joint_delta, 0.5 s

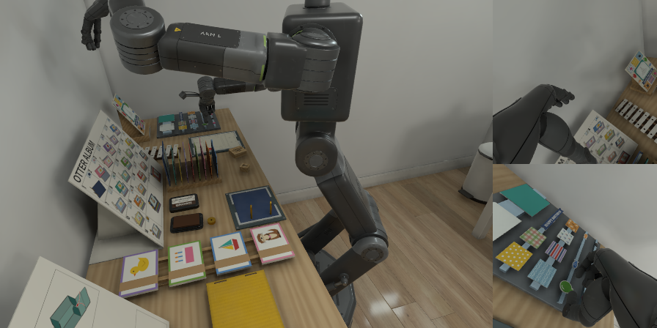R joints 21 43 -30 93 10 -92 91, 453 -422 839, 0 0 -100, 37 -93 0, 14, tips 18 27 106, 17 68 108, 6 43 74, -10 40 66, -21 39 60. L joints 99 11 -66 75 60 -95 55, 562 -6 1268, 1 -5 -100, -100 6 -1, 96, tips 15 12 123, 21 -106 124, 4 -106 125, -13 -107 122, -28 -104 102. Torso joints 384. Base. Camera 41 830 1419, 15 -83 -54, -99 -15 -5

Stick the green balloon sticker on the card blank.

R500495497492496508500499t500500500i500500500m500500499r500500500l500500500 L500500500499500500500500 B500500500
